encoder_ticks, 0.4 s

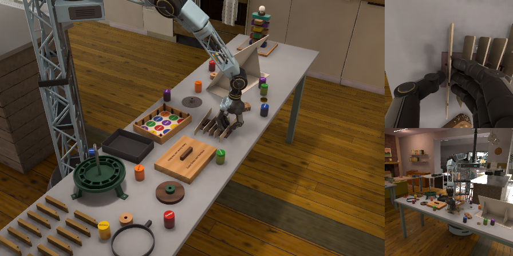R joints 41 90 21 60 -32 40 -152, 711 -366 43, -8 7 -99, -75 65 11, 12, tips 0 -19 175, 30 17 178, 0 16 178, -30 16 178. Torso joints 860. Base. Camera 184 -1881 1194, 18 79 -59, 98 -21 1
2514,3077,2283,2735,1680,2507,316,12,0,-19,175,30,17,178,0,16,178,-30,16,178,860,0,0,2048

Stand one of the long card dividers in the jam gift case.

2514,3077,2282,2736,1679,2504,317,4,0,-15,175,30,12,178,0,13,178,-30,12,178,860,0,0,2048
